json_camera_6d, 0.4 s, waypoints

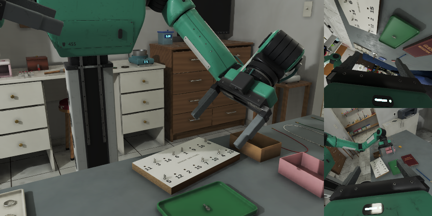R -176 -140 454, 84 21 51, 39 42 -82, 110. L 113 38 591, -66 75 -9, 60 45 -66, 110. Camera 1151, -1 -95 -30
{"right": {"position": [-0.176, -0.140, 0.454], "rotation": [0.383, -0.885, -0.266, 0.393, 0.416, -0.820], "gripper": 0.110}, "left": {"position": [0.113, 0.038, 0.591], "rotation": [0.455, 0.484, 0.748, 0.603, 0.451, -0.658], "gripper": 0.110}}

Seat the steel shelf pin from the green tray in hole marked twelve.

{"right": {"position": [-0.177, -0.140, 0.454], "rotation": [0.382, -0.885, -0.265, 0.393, 0.416, -0.820], "gripper": 0.110}, "left": {"position": [0.071, 0.081, 0.577], "rotation": [0.852, 0.487, 0.193, 0.112, 0.190, -0.975], "gripper": 0.110}}
